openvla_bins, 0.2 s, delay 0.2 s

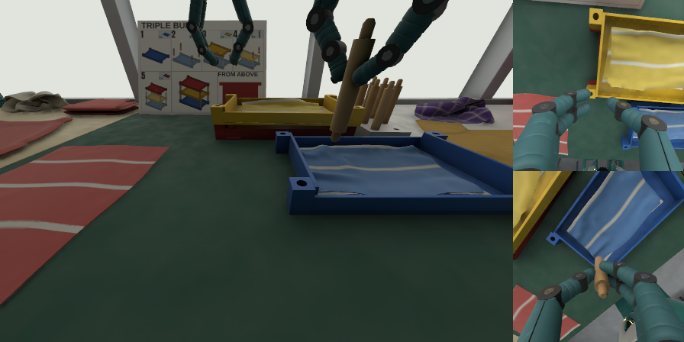R 96 -103 169, 0 85 53, 71 37 -60, 6, tips 0 -12 144, 12 9 145, -12 14 146. L -63 -221 328, 0 85 53, 100 0 0, 22, tips 0 20 145, 12 -19 146, -12 -19 146. Base. Head 0 32. Camera 145, 0 -85 -53

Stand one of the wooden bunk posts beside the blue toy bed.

112 142 120 126 130 125 1 128 128 128 128 128 128 128 128 128 128 128 128 128 128 128 44 128 128 128 128 128 128 128 128 128 128 128 128 128 128
